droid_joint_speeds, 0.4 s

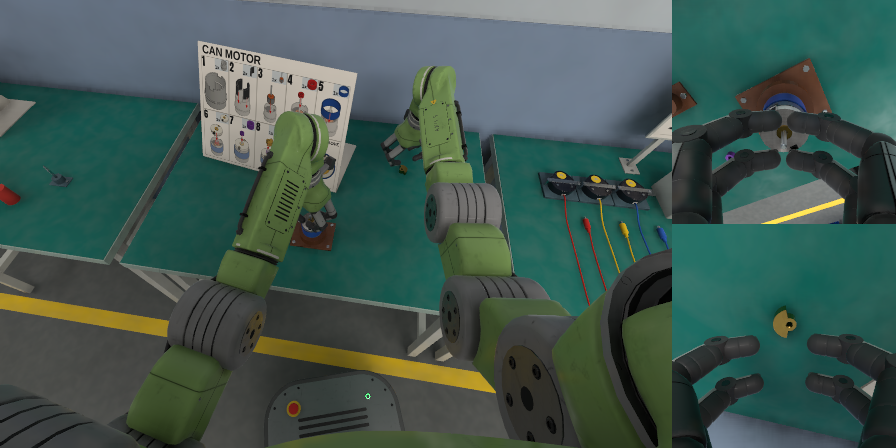R joints 10 34 35 29 149 108 36, 689 -289 42, 17 3 -98, -17 98 0, 36, tips 18 -26 131, 18 26 131, -18 26 131, -18 -26 131. L joints -26 -3 80 30 129 136 -160, 500 -11 74, 0 0 -100, -71 -70 0, 3, tips 18 10 130, 18 -10 131, -18 -10 130, -18 10 130. Torso joints 638. Base. Camera 102 -11 690, 52 -8 -85, -15 -99 0

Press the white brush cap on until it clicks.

[0.00, 0.00, 0.00, 0.00, 0.00, 0.00, 0.00, 0.72, 0.000, 0.000, 0.000, 0.000, 0.000, 0.000, 0.000, 0.000, 0.000, 0.000, 0.000, 0.000, 0.00, -0.01, -0.03, 0.02, 0.02, -0.03, 0.02, 0.98, 0.000, 0.000, 0.000, 0.000, 0.000, 0.000, 0.000, 0.000, 0.000, 0.000, 0.000, 0.000, 0.000, 0.000, 0.000, 0.000]
